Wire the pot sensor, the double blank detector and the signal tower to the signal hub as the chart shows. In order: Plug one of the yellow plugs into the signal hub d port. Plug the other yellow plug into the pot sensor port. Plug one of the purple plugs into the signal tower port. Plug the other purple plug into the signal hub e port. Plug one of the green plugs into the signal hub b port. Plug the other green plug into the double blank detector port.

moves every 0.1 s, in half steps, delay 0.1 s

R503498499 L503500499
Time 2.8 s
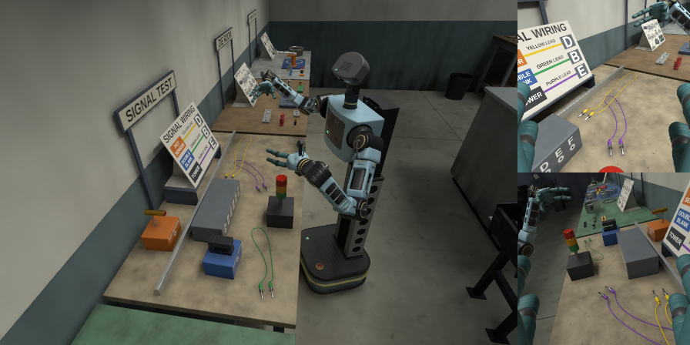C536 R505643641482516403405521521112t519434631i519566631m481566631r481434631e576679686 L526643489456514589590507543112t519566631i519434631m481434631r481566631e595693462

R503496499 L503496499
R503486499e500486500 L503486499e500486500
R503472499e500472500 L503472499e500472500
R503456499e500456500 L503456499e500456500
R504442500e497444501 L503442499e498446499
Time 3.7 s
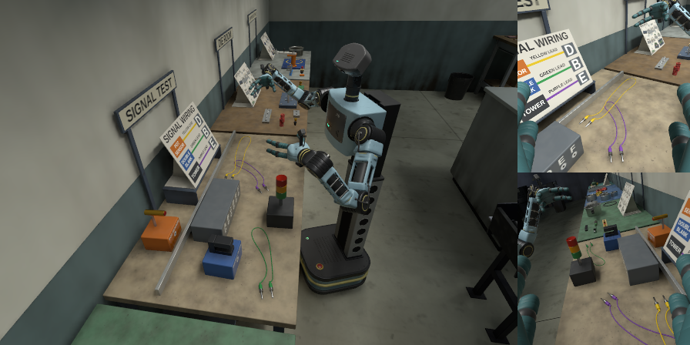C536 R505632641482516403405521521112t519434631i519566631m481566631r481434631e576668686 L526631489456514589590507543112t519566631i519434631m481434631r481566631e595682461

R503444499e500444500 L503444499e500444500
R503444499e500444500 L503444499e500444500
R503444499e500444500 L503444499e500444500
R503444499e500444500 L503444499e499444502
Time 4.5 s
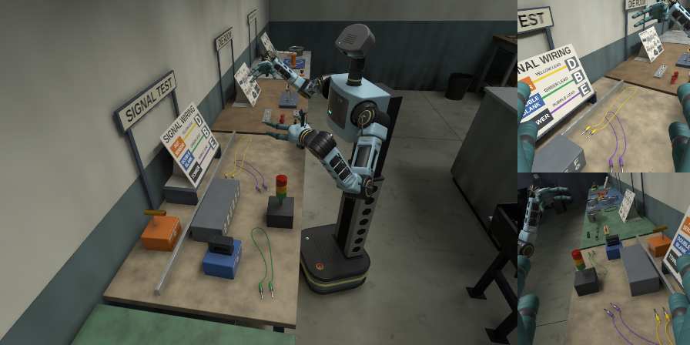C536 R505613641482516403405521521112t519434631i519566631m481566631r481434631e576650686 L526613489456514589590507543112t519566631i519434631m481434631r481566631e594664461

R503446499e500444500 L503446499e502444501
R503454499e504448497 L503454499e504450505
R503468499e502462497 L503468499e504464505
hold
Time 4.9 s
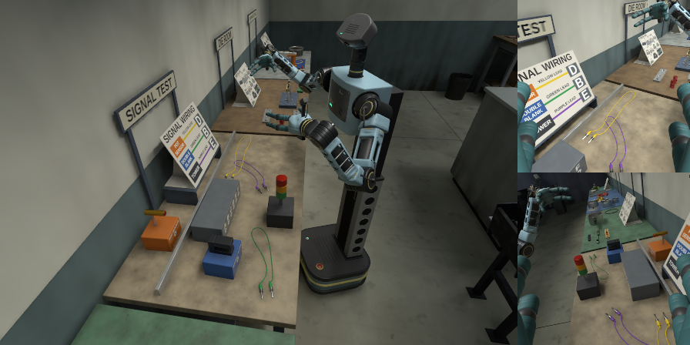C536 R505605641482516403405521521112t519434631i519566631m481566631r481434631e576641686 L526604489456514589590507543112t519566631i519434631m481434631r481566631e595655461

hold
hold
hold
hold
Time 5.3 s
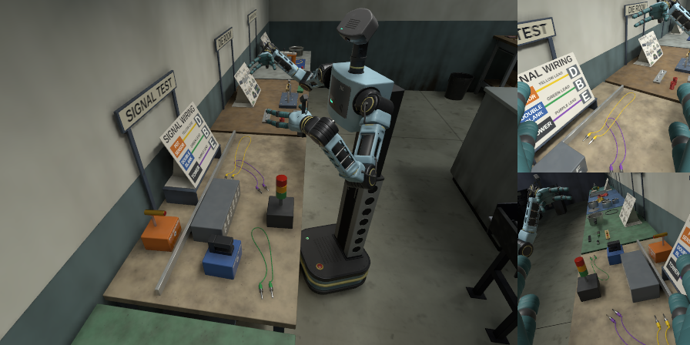C536 R505603641482516403405521521112t519434631i519566631m481566631r481434631e577639686 L526602489456514589590507543112t519566631i519434631m481434631r481566631e595653462

B502502494
B506504483
B512508470
B516511458
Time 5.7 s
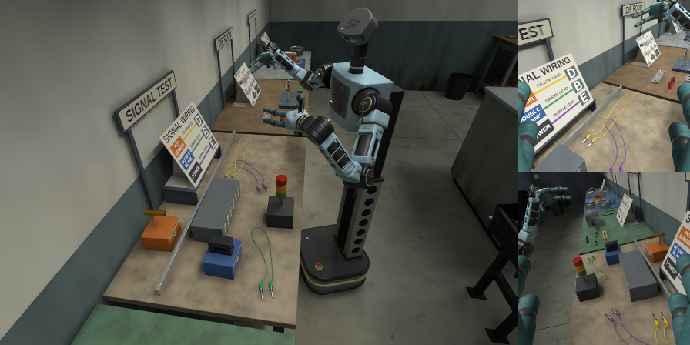C536 R507603644479516404405521524112t519434631i519566631m481566631r481434631e578638686 L522602491459514590591507540112t519566631i519434631m481434631r481566631e592653461

B520513447
B524515437
B527517430
B529518426
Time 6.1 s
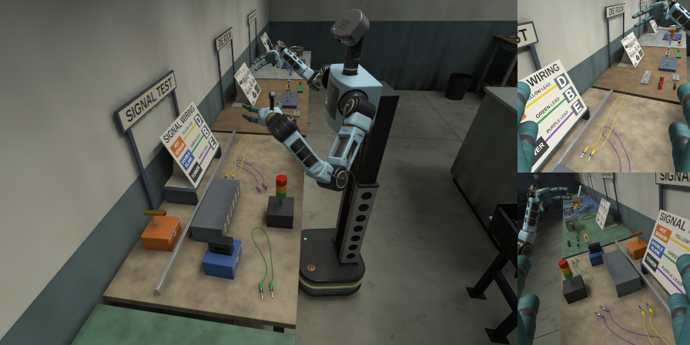C536 R512603654463516409411521540112t519434631i519566631m481566631r481434631e589638684 L501602501475513596597507525112t519566631i519434631m481434631r481566631e568653460

B530518424
B530518423
B528517426
B526516431
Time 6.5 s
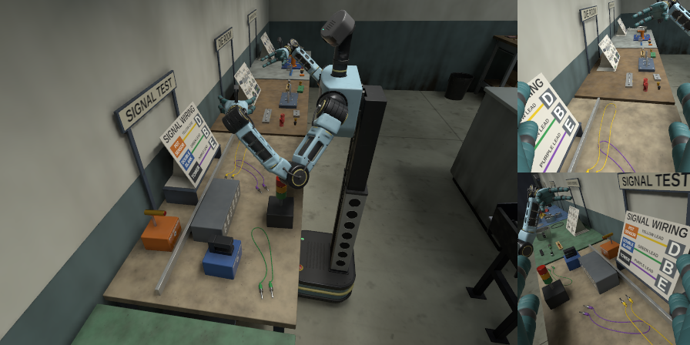C536 R522603667443516419422521559112t519434631i519566631m481566631r481434631e603638679 L477602520497513599600507502112t519566631i519434631m481434631r481566631e533653465

L506498501 B524515438
B520513447
B516511458
B511508470
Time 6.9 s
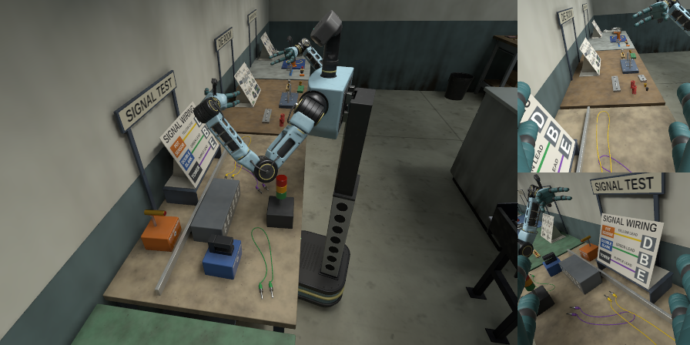C536 R531603675430516430434521572112t519434631i519566631m481566631r481434631e615639672 L462602539515514598599507484112t519566631i519434631m481434631r481566631e506653475

B506504483
hold
hold
hold
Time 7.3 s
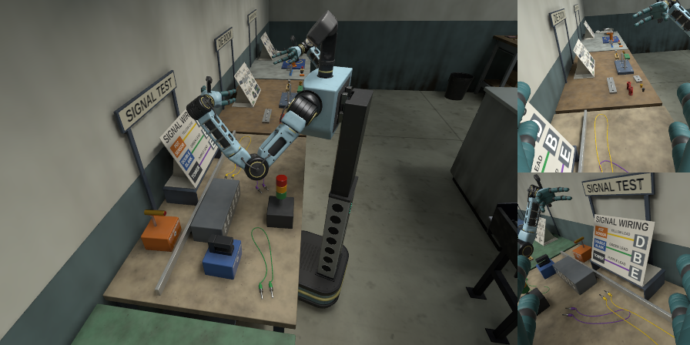C536 R534603677427516434437521575112t519434631i519566631m481566631r481434631e618639669 L459602544519514597598507480112t519566631i519434631m481434631r481566631e498653480

hold
hold
hold
hold
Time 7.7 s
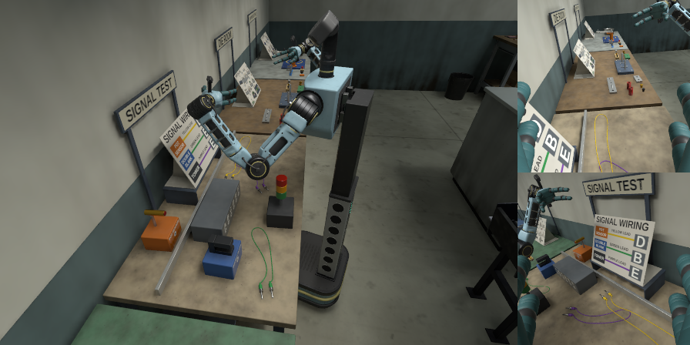C536 R534603677427516433437521574112t519434631i519566631m481566631r481434631e618638669 L459602544519514597598507480112t519566631i519434631m481434631r481566631e498653480

hold
hold
L503496502501500498500
L506492510505504491500e497498501
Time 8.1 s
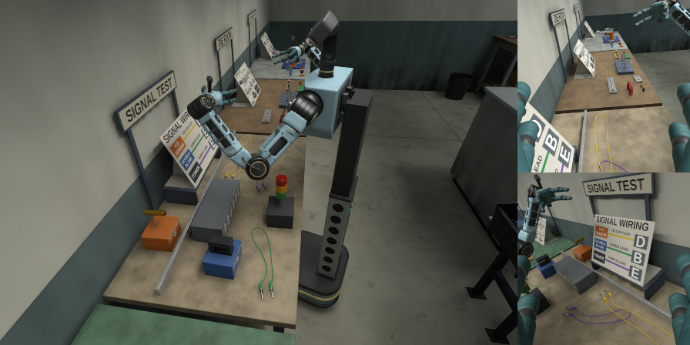C536 R535603677427516433437521574112t519434631i519566631m481566631r481434631e618639669 L459602544519514597598507480112t519566631i519434631m481434631r481566631e498653480

L510482524509508480500e497496501
L516470541515512465500e496496500
L521460556520516449500e495494502
L524450571524520429500e493494501
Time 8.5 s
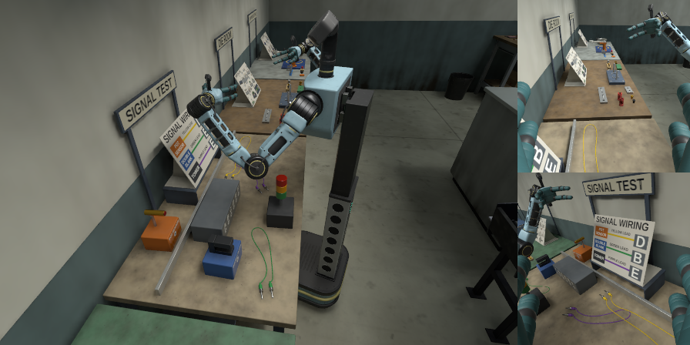C536 R534603677427516433437521574112t519434631i519566631m481566631r481434631e618638669 L461599548524506597597497476112t519566631i519434631m481434631r481566631e497652480

L521446581527526407500e493492501
L512446589524530385500e493492501
L493454595521532360500e493492501
L468476601515534336500e493492501
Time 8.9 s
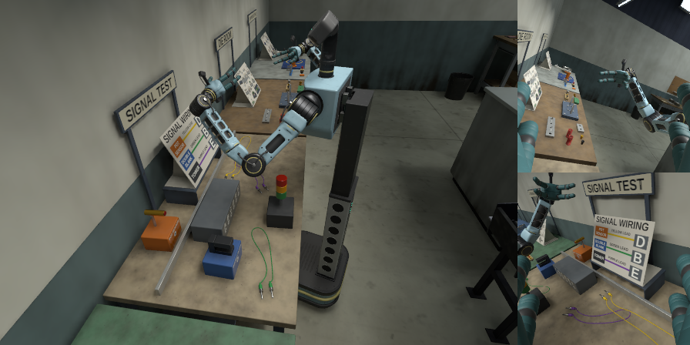C536 R535603677427516433437521575112t519434631i519566631m481566631r481434631e618638669 L464590562534479592580455460112t519566631i519434631m481434631r481566631e496650480

L437512611505532312500e494492499
L408570623494530290500e495492497
L386646629483524270500e497492494
L381738626472512252500e497490489
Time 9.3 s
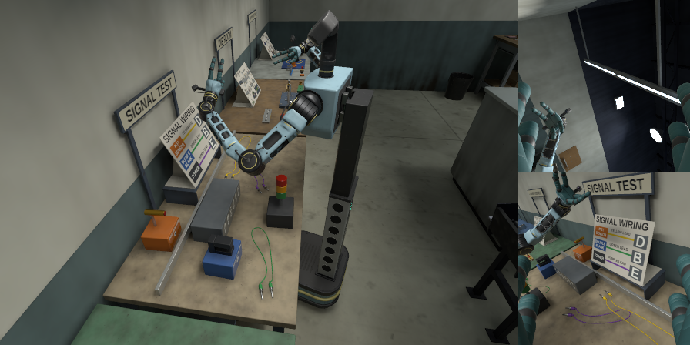C536 R535603677427516433437521575112t519434631i519566631m481566631r481434631e618639669 L454591580512450586497413450112t519566631i519434631m481434631r481566631e494649480

L402808608464502243500
L446804580468496252500
L488752553481490273500e489486503
L523694533495480293500e483484509
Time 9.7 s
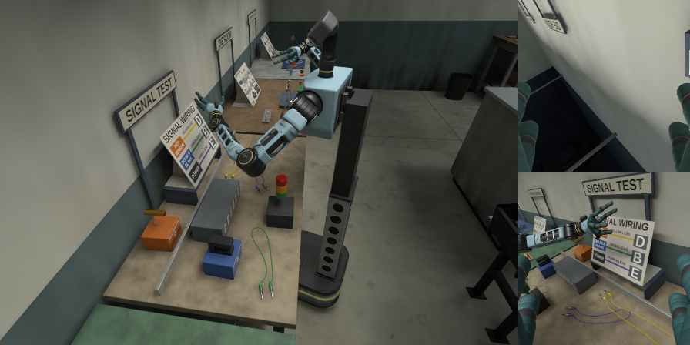C536 R534603677427516433437521575112t519434631i519566631m481566631r481434631e618639669 L437634597465483592409481462112t519566631i519434631m481434631r481566631e494648479

L541660521502468308500e481484513
L553644507504456321500e479482516
L563638494502446334500e479482516
L573634481500436346500e479482516
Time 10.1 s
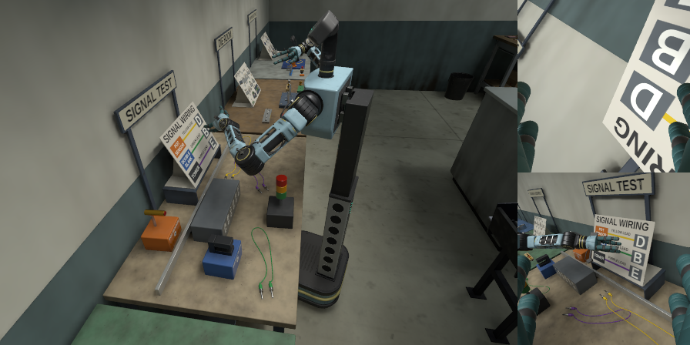C536 R535603677427516433437521574112t519434631i519566631m481566631r481434631e618639669 L443661601455526585445567450112t519566631i519434631m481434631r481566631e492646481

L579628466496428357500e481482517
L582616452489422372500e481484517
L583604443485418388500e484484516
L580592435481418404500e484486516
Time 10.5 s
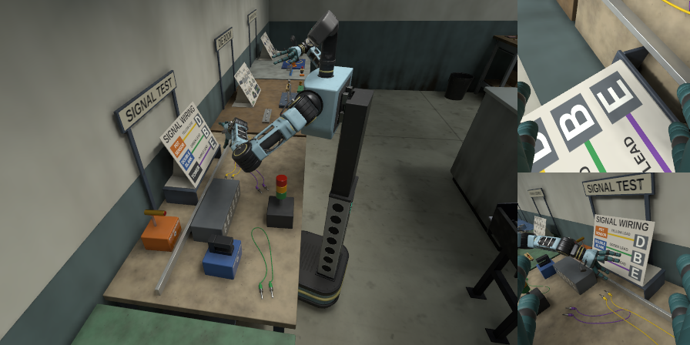C536 R535603677427516433437521574112t519434631i519566631m481566631r481434631e618639669 L455682596460562567527578444112t519566631i519434631m481434631r481566631e490644483

L575578432479420419500e487488515
L569566431477424434500e488490514
L561554433478430446500e490492513
L551542439480438459500e491492511
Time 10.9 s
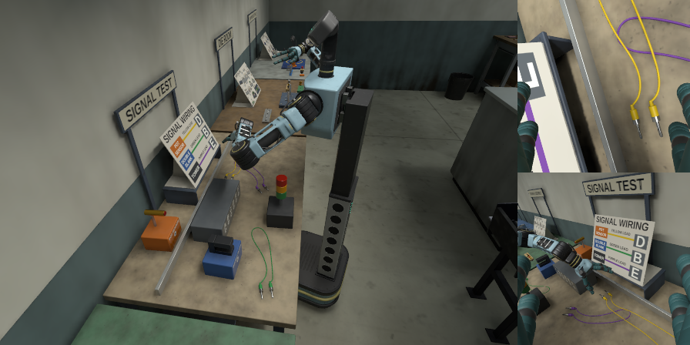C536 R535603677427516433437521574112t519434631i519566631m481566631r481434631e618639669 L467695585468584544578549461112t519566631i519434631m481434631r481566631e488642484

L542532446481448469500e492494509
L534520457485460478500e494494510
L525512468487472486500e495496509
L515508481492482491500
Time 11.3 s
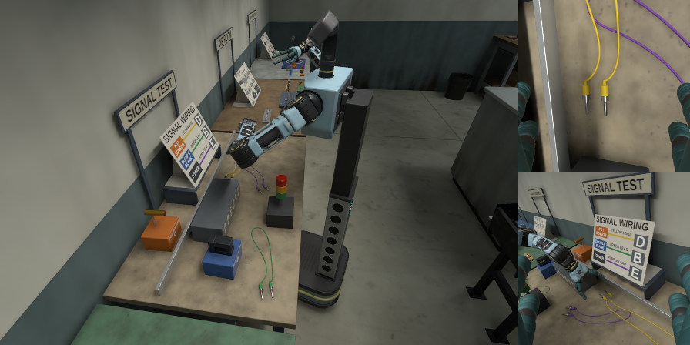C536 R535603677427516433437521574112t519434631i519566631m481566631r481434631e618639669 L473701577474593527593532481112t519566631i519434631m481434631r481566631e487641485

hold
hold
hold
L500498496
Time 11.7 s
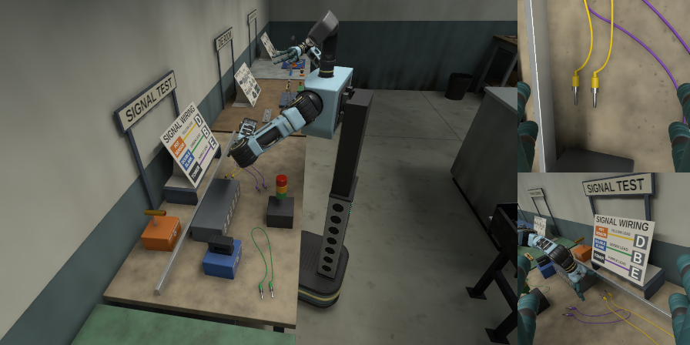C536 R535603677427516433437521574112t519434631i519566631m481566631r481434631e618639669 L475702575475594523595528486112t519566631i519434631m481434631r481566631e486641486

hold
hold
L494506503499500497500t500489500i500511500m500511500r500489500
L484516512498502492500t500488500i500512500m500512500r500488500
L469532526494502483500t500489500i500511500m500511500r500489500
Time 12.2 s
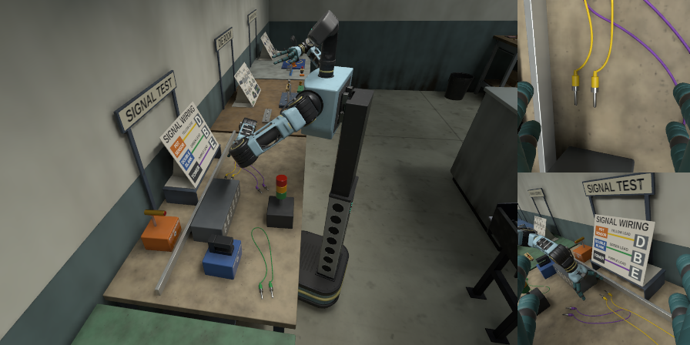C536 R535603677427516433437521574112t519434631i519566631m481566631r481434631e618639669 L474702575476594522595528485104t519560632i519439632m481439632r481561632e486641486

L455546539490502474500t500489499i500511499m500511499r500490499
L445560549488502468500t500489500i500511500m500511500r500489500
L442568550486502467500t500489500i500511500m500511500r500489500
L450568543489502471500t500488500i500512500m500512500r500488500
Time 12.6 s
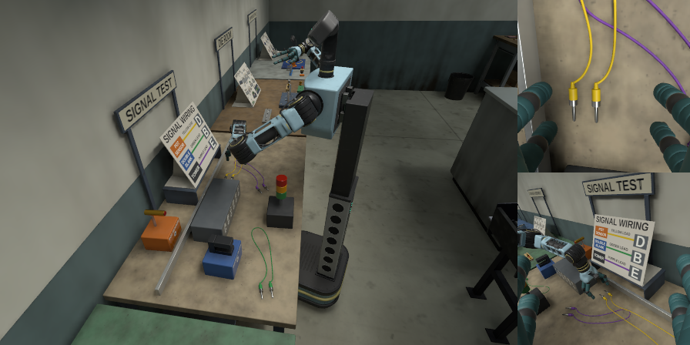C536 R535603677427516434437521575112t519434631i519566631m481566631r481434631e618638669 L467710582490598517598513483076t519545631i519453631m481453631r481547631e485643495

L464562530493502480500t500488500i500511500m500511500r500489500
L479550516497502489500t500488500i500511500m500511500r500489500
L490536506t500488500i500512500m500512500r500488500
L498520499t500489500i500512500m500512500r500488500
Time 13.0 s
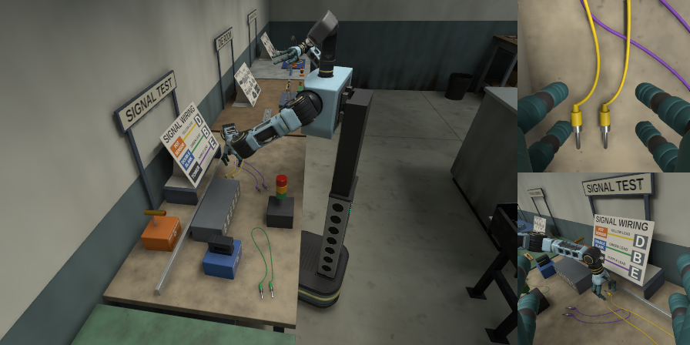C536 R535603677427516433437521575112t519434631i519566631m481566631r481434631e618639669 L462720587502599512598501482049t519531631i519466631m481466631r481535631e486645509

L499510497500500500500t500495500i500511500m500511500r500488500
Lt500496500i500506500m500506500r500494500
L501500498i500502499m500502499r500498499
Lt500491498i500511497m500511497r500490497
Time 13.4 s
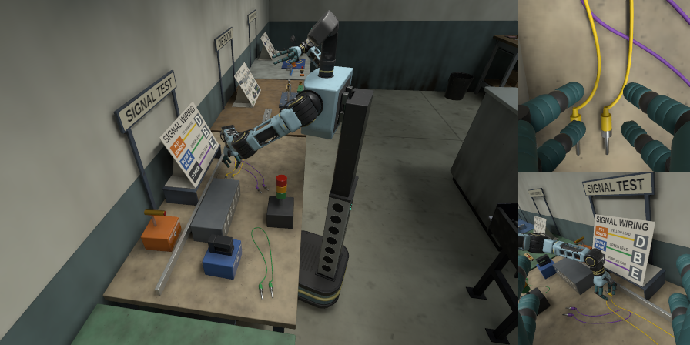C536 R535603677427516433437521574112t519434631i519566631m481566631r481434631e618639669 L461722587502599512598500481029t519522631i519477631m481477631r481523631e486646511

Lt500499500i500502500m500502500r500498500
hold
hold
L502498497
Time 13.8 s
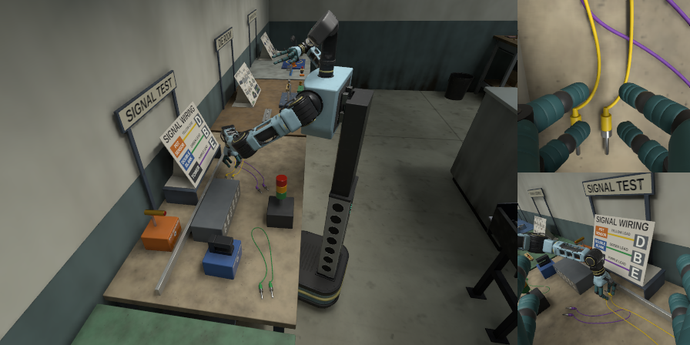C536 R535603677427516433437521574112t519434631i519566631m481566631r481434631e618639669 L461721587502599512598500482025t519520631i519480631m481480631r481520631e486646511

L503498495
hold
hold
hold
L500510491
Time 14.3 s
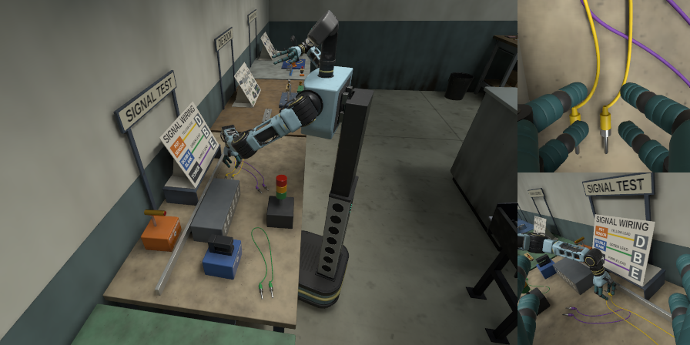C536 R535603677427516433437521574112t519434631i519566631m481566631r481434631e618639669 L462721587502599512598500482025t519521631i519479631m481479631r481521631e486646510

L501522487500498500500
L500536479500496500500
L500546475500494500500
L499550474
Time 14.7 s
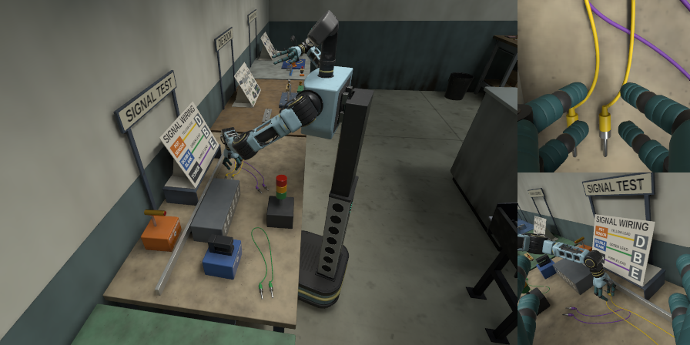C536 R535603677427516433437521574112t519434631i519566631m481566631r481434631e618639669 L462725585502599512598500483025t519521631i519479631m481479631r481521631e487647510

L498546478
L500538484
L500528491
L501518494e501500507
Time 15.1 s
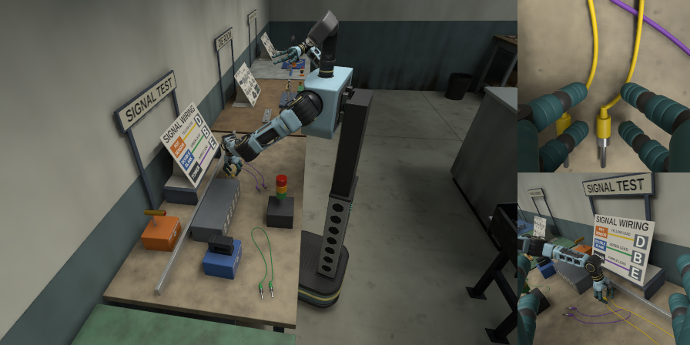C536 R535603677427516433437521574112t519434631i519566631m481566631r481434631e618639669 L461732582502599512599500484025t519521631i519479631m481479631r481521631e489650509

L502512497
hold
hold
hold
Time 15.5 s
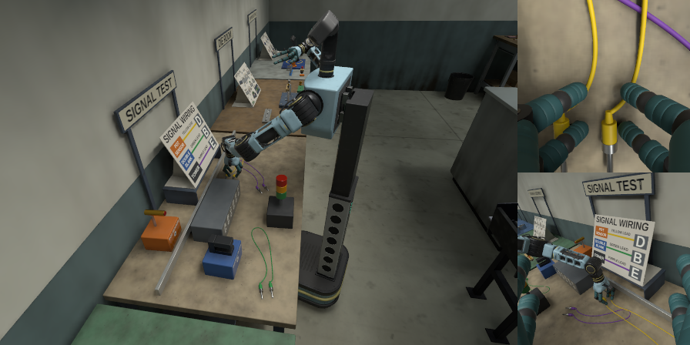C536 R535603677427516433437521574112t519434631i519566631m481566631r481434631e618639669 L461734582502599512599500484025t519521631i519479631m481479631r481521631e489650510

hold
Lr500501500
hold
hold
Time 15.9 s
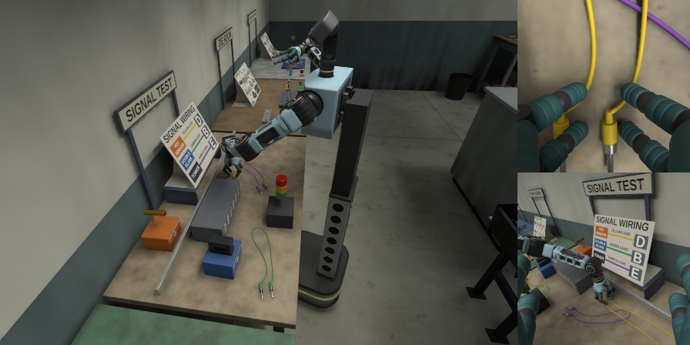C536 R535603677427516433437521574112t519434631i519566631m481566631r481434631e618639669 L461734582502599512599500484025t519521631i519479631m481479631r481521631e489650510

L506502494501496498500
L508502493501492498500
L509502492
L507502492500494500500
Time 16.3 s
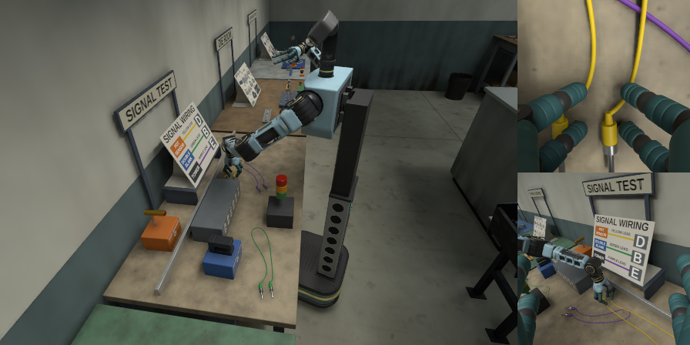C536 R535603677427516433437521574112t519434631i519566631m481566631r481434631e618639669 L462734582501599512599500486025t519521631i519479631m481478631r481521631e489650510

hold
hold
hold
Lm500502500
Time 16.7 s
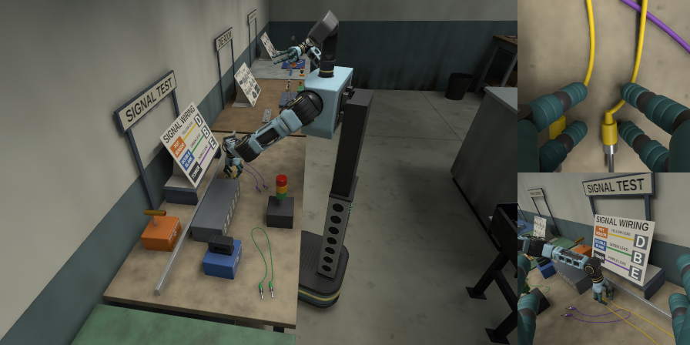C536 R535603677427516433437521574112t519434631i519566631m481566631r481434631e618639669 L462734581501599512599501488025t519521631i519479631m481478631r481521631e489650509

hold
Lt500497500i500503500m500503500r500499501
Lt500495500i500505500m500505500r500496500
Lt500495500i500505500m500505500
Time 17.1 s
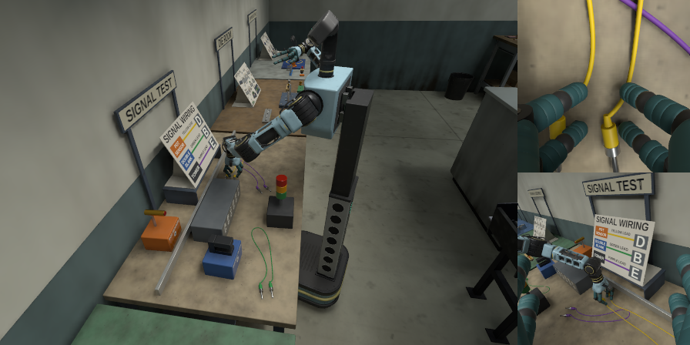C536 R535603677427516433437521574112t519434631i519566631m481566631r481434631e618639669 L462734581501599512599500488023t519519631i519480631m481479631r481520631e489650509

Lt500495500i500505500m500505500r500495500
Lt500495500i500505500m500505500r500495500
Lt500495500i500505500m500505500r500495500
Lt500495500i500505500m500505500r500495500
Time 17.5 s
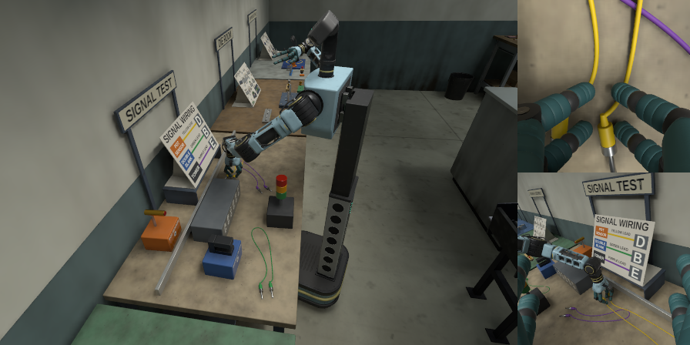C536 R535603677427516433437521574112t519434631i519566631m481566631r481434631e618639669 L462734581501599512599500488010t519513631i519486631m481483631r481516631e489650509

Lt500495500i500506500m500506500r500495500
Lt500495500i500506500r500495500
Lt500495500i500506500m500501500r500500499
Lt500494500i500506500r500500499
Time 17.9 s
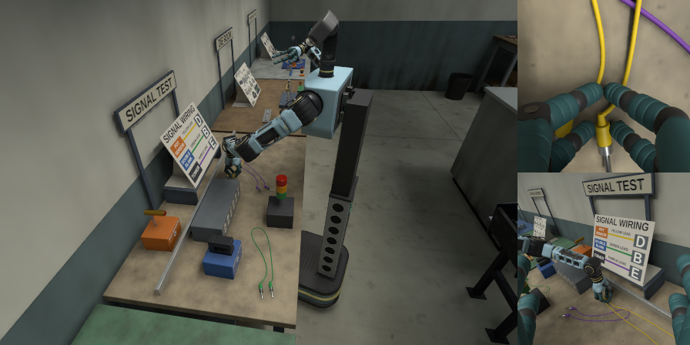C536 R535603677427516433437521574112t519434631i519566631m481566631r481434631e618639669 L462734581501599512599501488000t519507631i519492632m481485632r481513632e489650509

Lt500494499i500507499m500501499
Lt500497499i500504498m500503499r500499500
Lt500493497i500511495m500510497r500492498
Lt500489494i500518491m500517494r500484494
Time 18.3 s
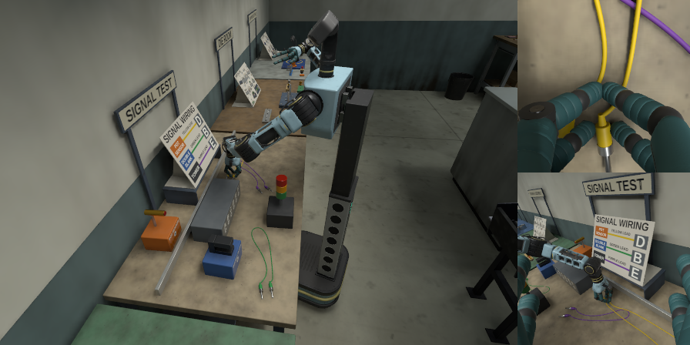C536 R535603677427516433437521574112t519434631i519566631m481566631r481434631e618639669 L462734581501599512599501488000t519505632i519492633m481485631r481513631e489650509

Lt500484491i500524486m500523489r500478489
Li500524486
Lr500479490
Lm500521490
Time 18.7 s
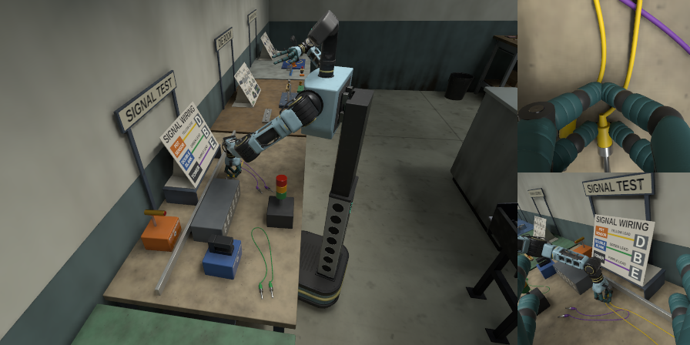C536 R535603677427516433437521574112t519434631i519566631m481566631r481434631e618639669 L462734581501599512599500488000t519503631i519493632m481488631r481512631e489650509

hold
hold
hold
hold
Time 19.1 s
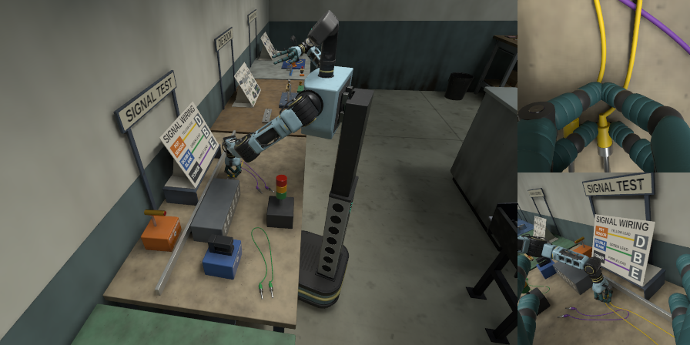C536 R535603677427516433437521574112t519434631i519566631m481566631r481434631e618639669 L462734581501599512599500488000t519503631i519493632m481488631r481512631e489650509

hold
hold
hold
hold
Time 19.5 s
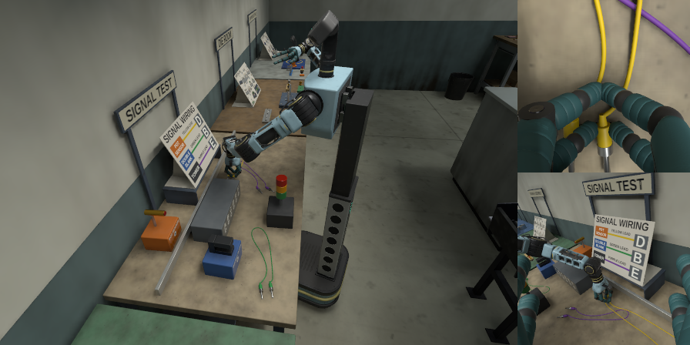C536 R535603677427516433437521574112t519434631i519566631m481566631r481434631e618639669 L462734581501599512599500488000t519503631i519493632m481488631r481512631e489650509

hold
hold
hold
hold
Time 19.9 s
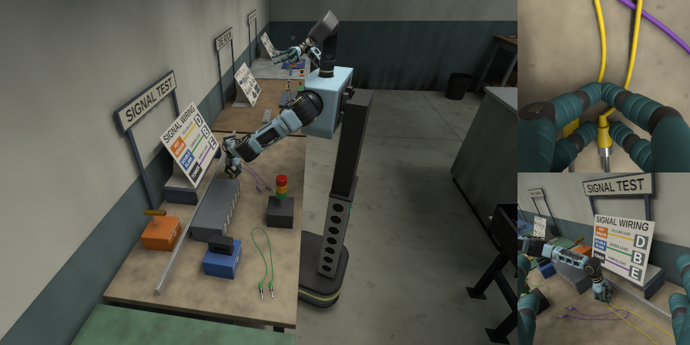C536 R535603677427516433437521574112t519434631i519566631m481566631r481434631e618639669 L462734581501599512599500488000t519503631i519493632m481488631r481512631e489650509

hold
hold
hold
hold
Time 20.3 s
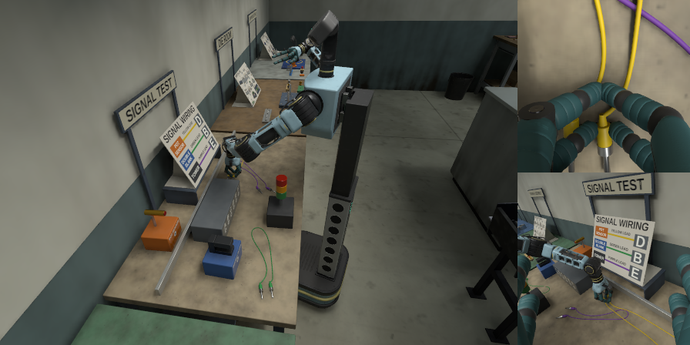C536 R535603677427516433437521574112t519434631i519566631m481566631r481434631e618639669 L462734581501599512599500488000t519503631i519493632m481488631r481512631e489650509

hold
hold
hold
hold
